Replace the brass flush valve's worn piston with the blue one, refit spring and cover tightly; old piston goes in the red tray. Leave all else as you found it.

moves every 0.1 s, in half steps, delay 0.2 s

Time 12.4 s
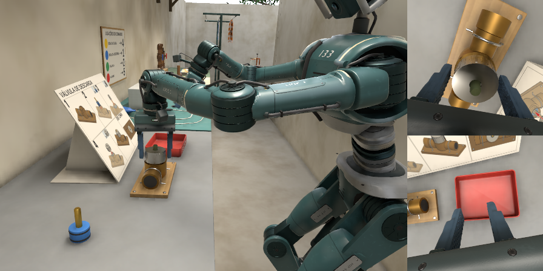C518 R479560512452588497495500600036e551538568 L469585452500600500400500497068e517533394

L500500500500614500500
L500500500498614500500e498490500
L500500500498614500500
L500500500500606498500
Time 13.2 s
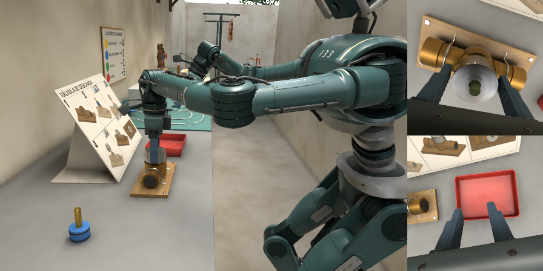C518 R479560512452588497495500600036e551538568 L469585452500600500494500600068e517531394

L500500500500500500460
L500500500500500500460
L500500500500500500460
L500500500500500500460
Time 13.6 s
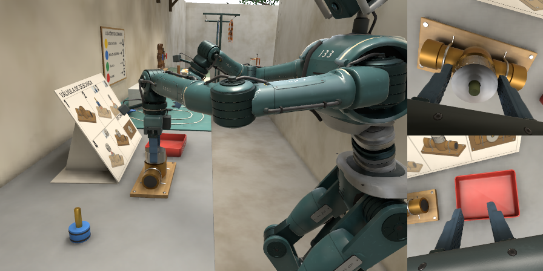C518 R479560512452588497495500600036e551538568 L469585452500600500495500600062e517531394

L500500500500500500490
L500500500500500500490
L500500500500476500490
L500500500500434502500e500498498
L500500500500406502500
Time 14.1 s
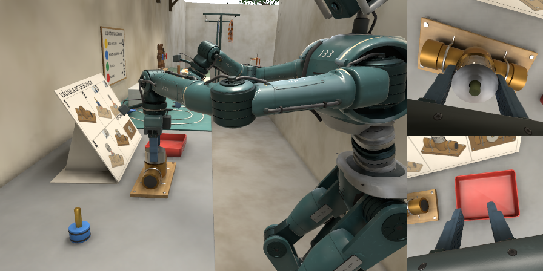C518 R479560512452588497495500600036e551538568 L469585452500600500494500600057e517531394

L500500500502396502500
L500500502502394502500
L500500502502394502500
L500500502502392502500e500502500
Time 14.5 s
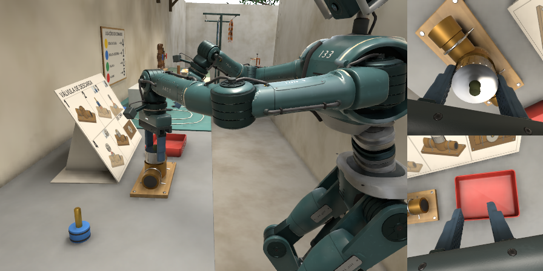C518 R479560512452588497495500600036e551539568 L469584452500600500433500574057e517532394

L500500502502394502500
L500500502500394502500
L500500502500394504500
L500500502500394504500
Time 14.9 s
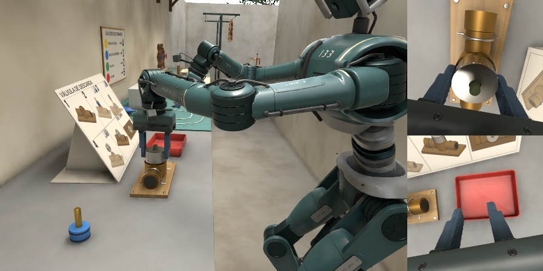C518 R479560512452588497495500600036e551538568 L469584452501600500400501504057e517533394

L498500502500394504500e500502500
L498500502500394504500
L498500502500394504500
L498500502498394504500
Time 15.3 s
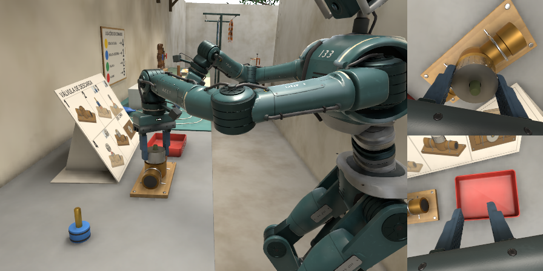C518 R479560512452588497495500600036e551539568 L469584452502600500426501433057e517534395

L498500502498394504500
L498500500498394504500
L498500500498394502500e500504504
L498500500498394502500
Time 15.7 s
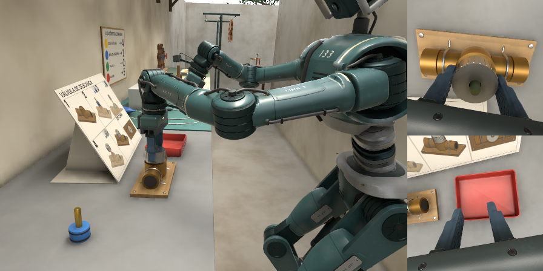C518 R479560512452588497495500600036e551539568 L469584452501600501495501400057e518537395

L498500500498392502500
L498500500498394502500
L498500500498394500500e501506506
L498500500498394500500
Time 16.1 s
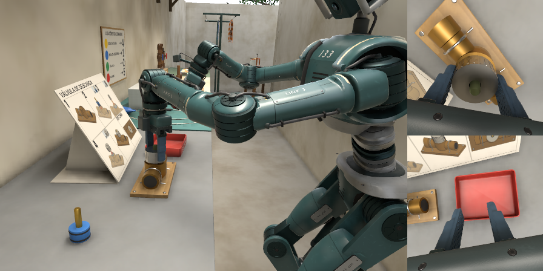C518 R479560512452588497495500600036e551539568 L469584452500600501567501426057e518539395

L500500500498394500500
L500500500498394500500
L500500500500394500500e501508504
L500500500500416500500
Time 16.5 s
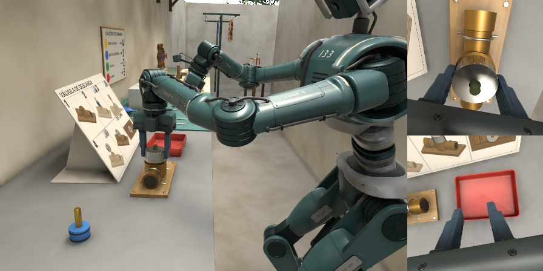C518 R479560512452588497495500600036e551539568 L469584452500600501600500494057e519541396

L500500500500458500500
hold
hold
L500500500500508500511
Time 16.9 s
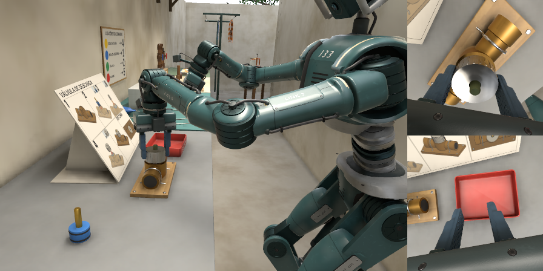C518 R479560512452588497495500600036e551539568 L469584452500600500591500541057e519542397

L500500500500522500500
L500500500500558500500
L500500498500592500500
L500500500500610500500
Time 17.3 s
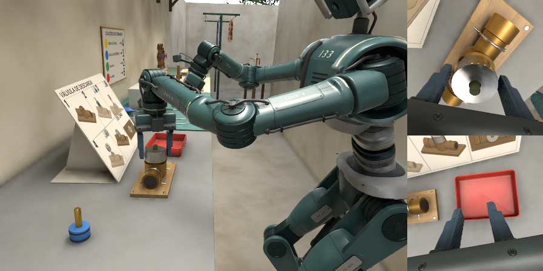C518 R479560512452588497495500600036e551539568 L469584452500600500596500530068e519542397

L500500500500614500500e497484492
L500500500498614500500
L500500498498614498500
L500500500500612498500
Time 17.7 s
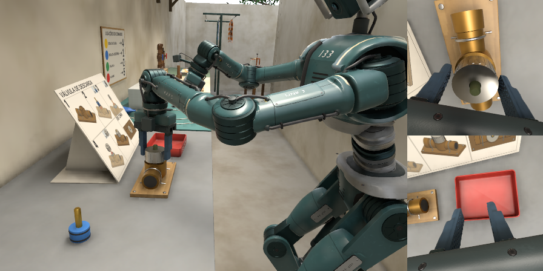C518 R479560512452588497495500600036e551538568 L469584452500600500582500443068e518539396

L500500500500612498500
L500500500500614498500e496484498
L500500500500614498500
L498500500500614500500
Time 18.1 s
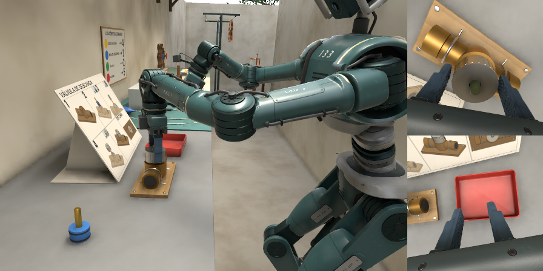C518 R479560512452588497495500600036e551538568 L469584452500600500513500401068e518537395

L500500500500614500500
L500498500500612500500
L500500500498614500500
L500500500498614498500e498486500
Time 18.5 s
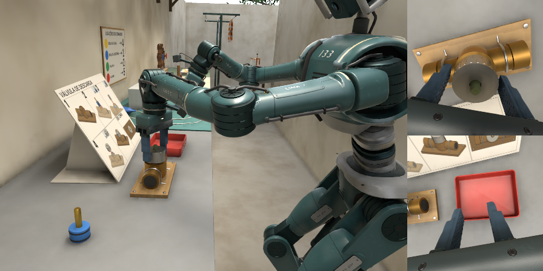C518 R479560512452588497495500600036e551538568 L469584452500600500444500417068e517536395

L500500500500614498500
L500500500500612500500
L500500500500614500500
L500500500498614500500
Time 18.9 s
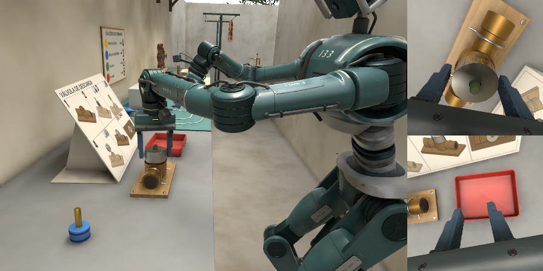C518 R479560512452588497495500600036e551539568 L469584452500600500401500486068e517533394

L498500500498614498500e500490500
L500500500500612498500
L500500500500614498500
L500500500500614500500
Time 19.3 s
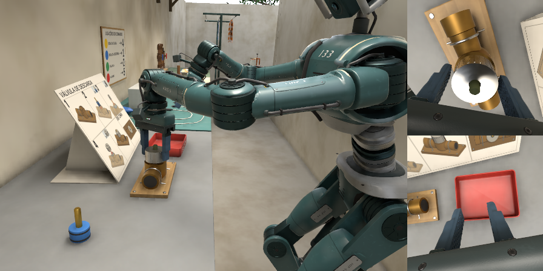C518 R479560512452588497495500600036e551538568 L469584452500600500430500572068e517532394

L500498500500606500500e498490498
L500500500500568500500
L500500500500526500500
hold
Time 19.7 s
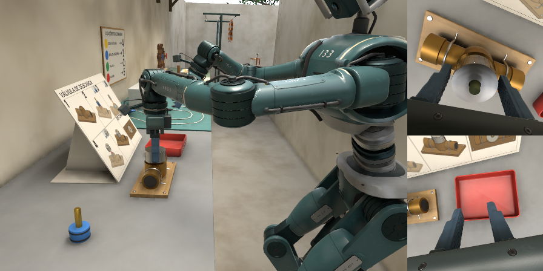C518 R479560512452588497495500600036e551538568 L469584452500600500491500600068e517531394

hold
L500500500500498500460
L500500500500500500460
L500500500500500500460
L500500500500500500490
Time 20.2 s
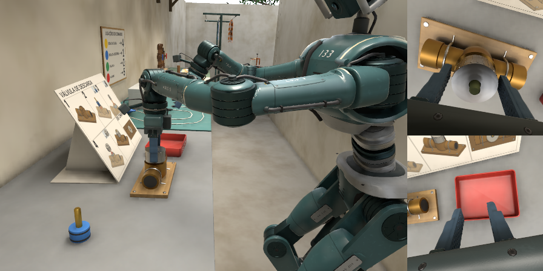C518 R479560512452588497495500600036e551538568 L469584452500600500495500600060e517530394

L500500500500492500490
L500500500500456500490
L500500500500418500500
L500500500500398502500
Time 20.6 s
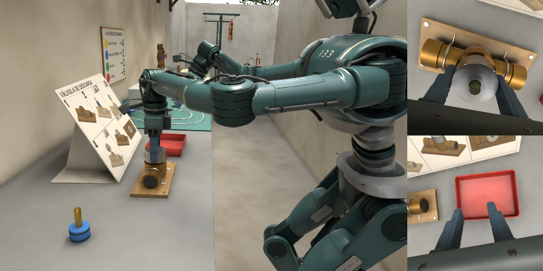C518 R479560512452588497495500600036e551538568 L469584452500600500489500599057e517531394

L500500500500394502500e500500500
L500500500500394502500
L500500500500396502500
L500500500500394502500
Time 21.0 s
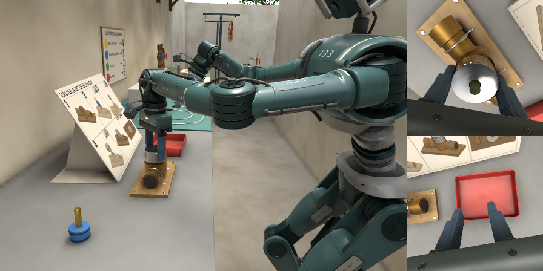C518 R479560512452588497495500600036e551538568 L469584452500600500432501573057e517532394

L500500500500394502500
L500500502500392504500e500502500
L500500500500394504500
L500500500500394504500
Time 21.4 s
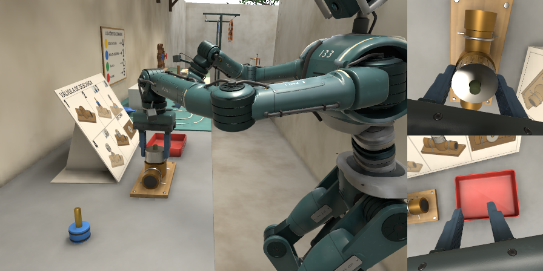C518 R479560512452588497495500600036e551538568 L469584452501600500400501504057e517533395

L500500500500394504500
L498500500500394504500
L498500500498394504500e502506500
L498500500498392504500
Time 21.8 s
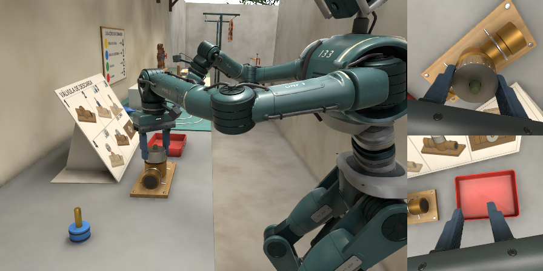C518 R479560512452588497495500600036e551538568 L469584452502600501426502433057e517535395

L500500500498392504500
L500500500498394504500e500506502
L500500500496394501500
L500500500496394501500
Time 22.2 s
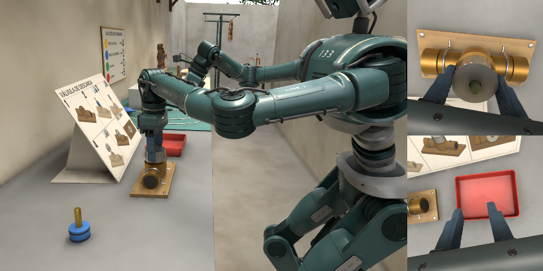C518 R479560512452588497495500600036e551538568 L469584452501600501495502400057e518537395

L500500500498394502500
L500500500498392500500e499502506
L500500500498392500500
L500500500498394500500
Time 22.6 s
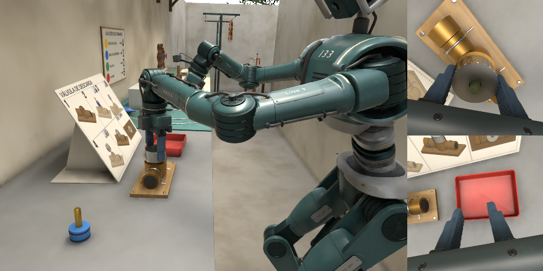C518 R479560512452588497495500600036e551538568 L469584452500600501574501433057e518539395

L500500500498394500500
L500500500498394500500
L500502500498402500500
L500502500498438500500
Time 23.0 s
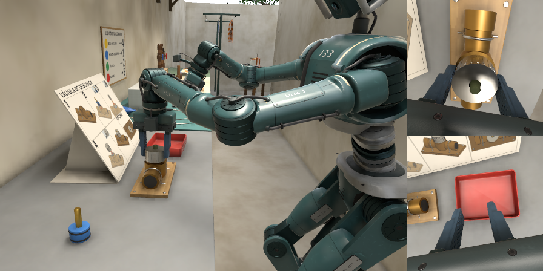C518 R479560512452588497495500600036e551538568 L469584452500600501600500505057e519541396

L500502500498476500500
hold
hold
L500502500498508500511
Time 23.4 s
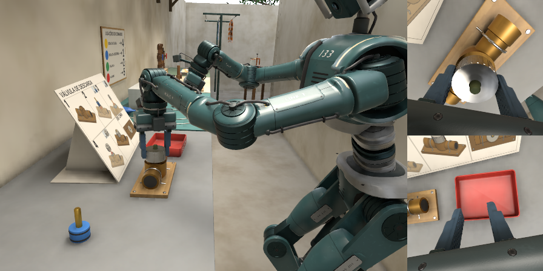C518 R479560512452588497495500600036e551538568 L469584452500600501591500541057e519543397

L500502500498522500500e496488498
L500500500498556500500
L500498498500586500500
L500498500500602498500
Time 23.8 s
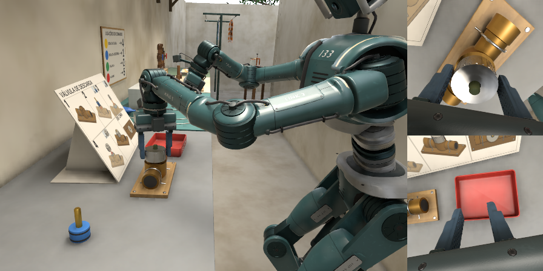C518 R479560512452588497495500600036e551538568 L469584452500600500594500534068e519542397

L498500500500606498500
L500500500500606500500
L500500498500606500500
L500498500500606498500e497484496
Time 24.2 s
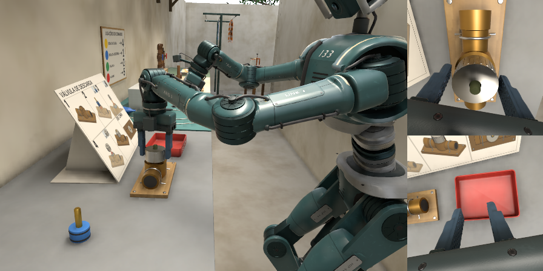C518 R479560512452588497495500600036e551538568 L469584452500600500594500466068e518540396

L500500502500606498500
L500500500500604500500
L500500500500606500500
L500500500498606500500
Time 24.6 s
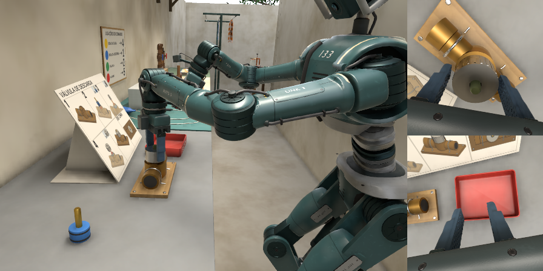C518 R479560512452588497495500600036e551539568 L469584452500600500534500406068e518537395

L500500500498606498500e498486500
L500500500500606498500
L498498500500606500500
L500500500500606500500
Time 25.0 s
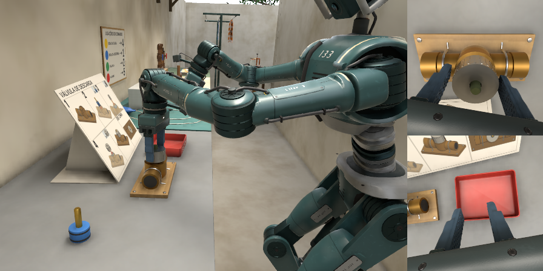C518 R479560512452588497495500600036e551539568 L469584452500600500467500406068e517535395

L500500500500606498500
L500500500498606498500e500490498
L500500500498608500500
L500500500500606500500
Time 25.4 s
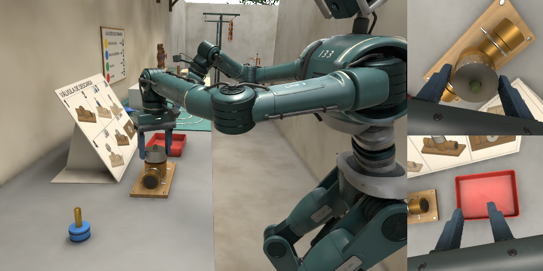C518 R479560512452588497495500600036e551539568 L469584452501600500406501465068e517533395

L500500498500606498500
L500500500500604498500e498490500
L500500500500598500500
L500500500500562500500
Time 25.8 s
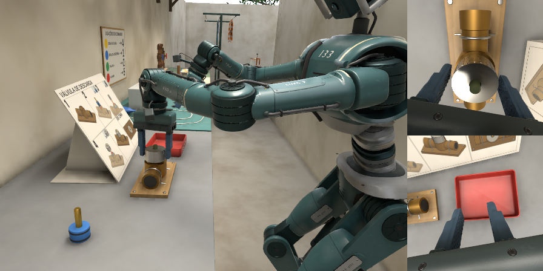C518 R479560512452588497495500600036e551539568 L469584452500600500406500533068e517533394

L498500500500524500500
hold
hold
L500500500500498500460
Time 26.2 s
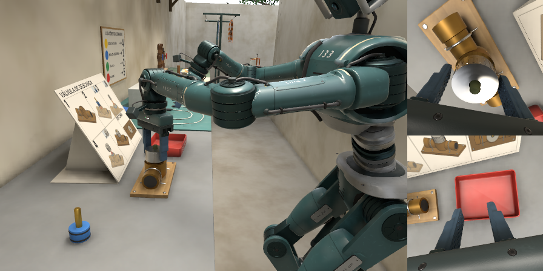C518 R479560512452588497495500600036e551539568 L469584452500600500431500573068e517531394

L500500500500498500460
L500500500500500500460
L500500500500500500460
L500500502500500500490
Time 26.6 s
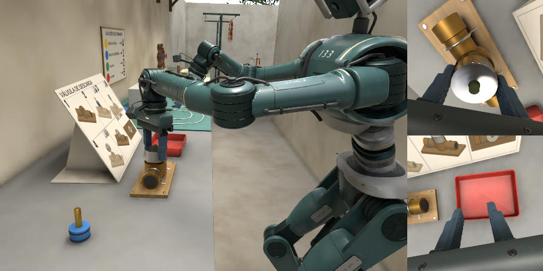C518 R479560512452588497495500600036e551539568 L469584452500600500430500572058e517531394

L500500500500500500490
L500500500500494500490
L500498502500456502500
L500498502500416502500
L500498502500396502500e502504500
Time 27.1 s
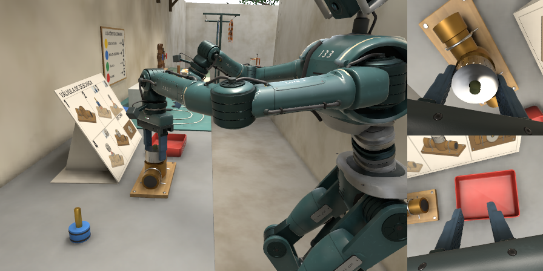C518 R479560512452588497495500600036e551539568 L469584452500600500422500563057e517532394

L500498502502392502500
L500498502502390502500
L500496502500392502500e500502502
L500496502500392504500
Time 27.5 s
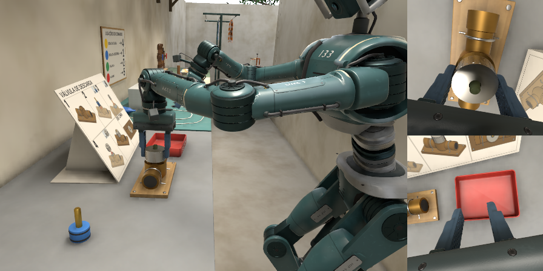C518 R479560512452588497495500600036e551538568 L469584452501600500400501500057e517533394

L498496502500394504500
L498496502500392504500
L498496502500392504500e500502500
L498496502498392504500
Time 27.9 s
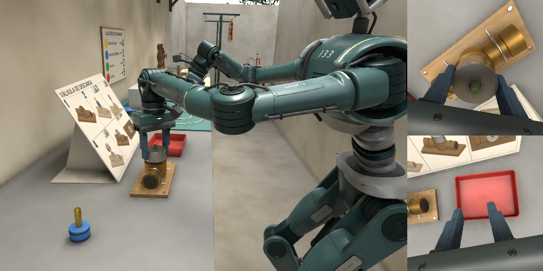C518 R479560512452588497495500600036e551539568 L469584452502600501438501422057e517535395

L498496500498392504500
L498494500498394504500
L498494500498392502500
L498494500498392502500e500500504
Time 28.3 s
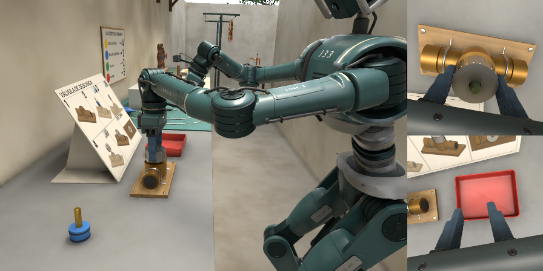C518 R479560512452588497495500600036e551539568 L469584452501600501503501400057e518536395

L498494500498392502500
L500494500498392502500
L500494500498392502500
L500492500498392502500
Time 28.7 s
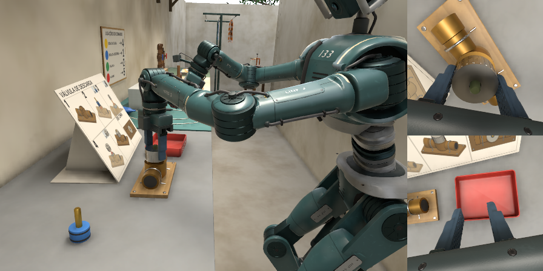C518 R479560512452588497495500600036e551538568 L469584452500600501573501432057e518538395

L500492500500392500500e499504506
L500494500500392500500e500502504
L500500498500400500500
L500500500500436500500
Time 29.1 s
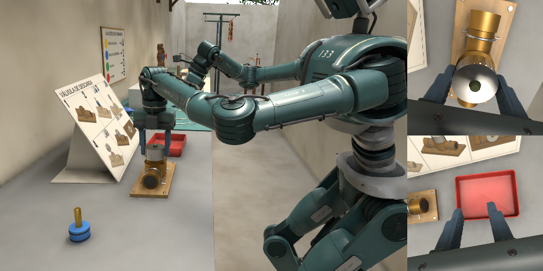C518 R479560512452588497495500600036e551539568 L469582452500600501600500504057e518540396

L502500500500476500500
hold
hold
L500488500
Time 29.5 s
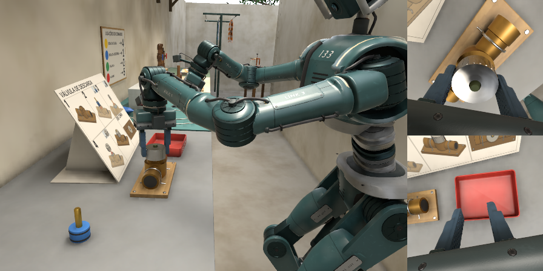C518 R479560512452588497495500600036e551539568 L469583452500600500591500542057e519541397

L500476500
L500460502
R499500496 L500450498500504500500
R494502481500496502500 L502450482500520500500
